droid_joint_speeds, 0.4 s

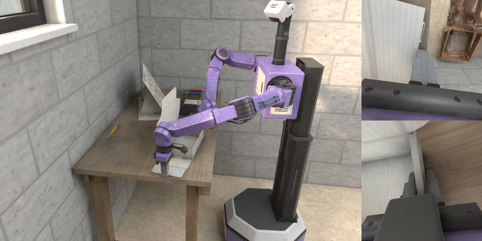R joints 108 -11 50 87 -85 -73 139, 521 61 29, 57 -14 -81, -23 -97 1, 17. L joints 95 48 57 56 -48 -81 13, 597 461 13, 0 3 -100, 23 97 3, 0. Torso joints 718. Base. Camera 456 1559 801, 6 -90 -43, -100 -7 0

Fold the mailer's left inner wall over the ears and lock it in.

[0.00, 0.00, 0.00, 0.01, 0.00, 0.00, 0.00, 0.81, -0.04, -0.01, 0.16, -0.27, 0.50, -0.35, -0.18, 1.00, 0.000, 0.000, 0.000, 0.000]
